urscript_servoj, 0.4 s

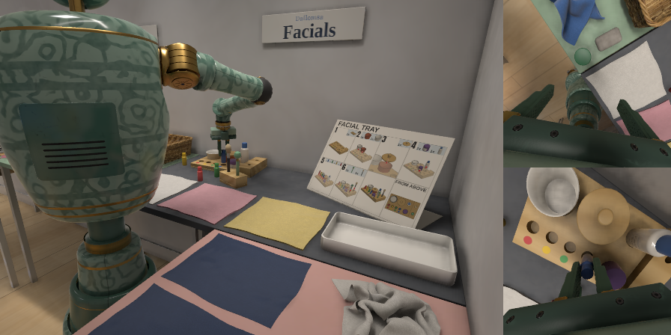R joints 62 66 -76 90 97 -81 48, 467 -432 81, 10 0 -100, 0 -100 0, 22. L joints 96 25 -94 122 121 -104 130, 344 59 227, 0 0 -100, 0 -100 0, 110. Torso joints 375. Base. Camera -855 -193 448, 91 -26 -31, -27 -96 1
servoj([1.0886, 1.1546, -1.3339, 1.5639, 1.6975, -1.4113, 0.8317]) # right
rq_move(204) # right
servoj([1.6730, 0.4392, -1.6458, 2.1270, 2.1132, -1.8213, 2.2615]) # left
rq_move(0) # left
set_torso([0.375])
set_base([0.000, 0.000, 0.0000])

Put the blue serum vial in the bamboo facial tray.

servoj([1.0584, 1.1350, -1.3368, 1.5322, 1.6653, -1.3637, 0.8088]) # right
rq_move(209) # right
set_base([0.000, 0.000, 0.0001])
